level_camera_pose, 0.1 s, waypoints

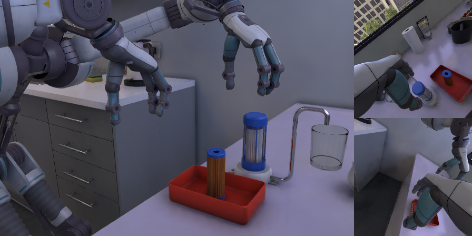R -94 174 663, -1 100 0, 73 0 69, 85, tips 21 5 154, 30 111 155, 6 111 155. L 160 132 724, 0 100 -1, -62 1 78, 78, tips 22 -9 153, 30 -108 155, 6 -107 155. Camera 367, -1 28 96, 100 2 0
R477544416499600500573500569085t500500500i500500500m500500500 L540533431500600499438501578078t500500500i500500500m500500500

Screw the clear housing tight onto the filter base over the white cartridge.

R476544416499600500573500569085 L534530433502600501440500580088t499506500i500494500m500493500
